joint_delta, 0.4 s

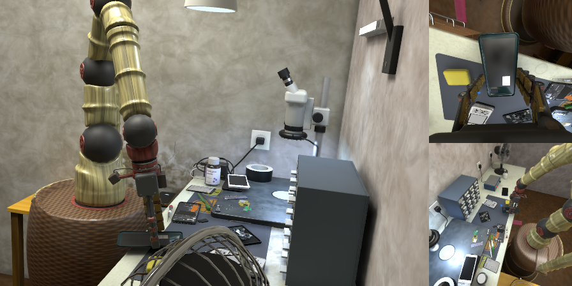R joints 45 -10 27 128 19 34 -83, 315 -210 40, 15 10 -98, -39 92 4, 80. Torso joints 25. Camera 698 -1161 519, -24 95 -22, 96 26 8

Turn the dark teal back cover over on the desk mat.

R527514520492500489410494
